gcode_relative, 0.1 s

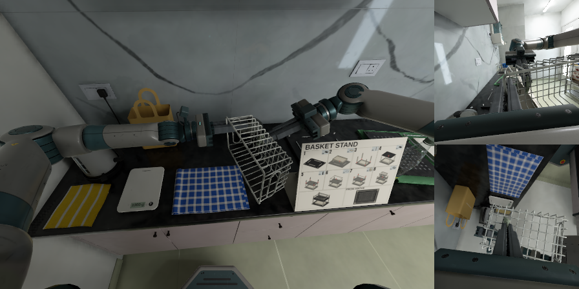R 515 -162 1168, -13 86 -49, -99 -16 -3, 3. L 569 -94 1183, 15 -99 2, -99 -15 5, 5. Base. Head 0 46. Camera 139 0 1530, 69 0 -72, 0 -100 0

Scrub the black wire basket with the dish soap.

T1 G91 G1 X-23.4 Y-6.8 Z0.8 A0.0 B0.0 C0.0 S0.0
T2 G91 G1 X-0.3 Y-0.3 Z0.1 A0.0 B0.0 C0.0 S0.0
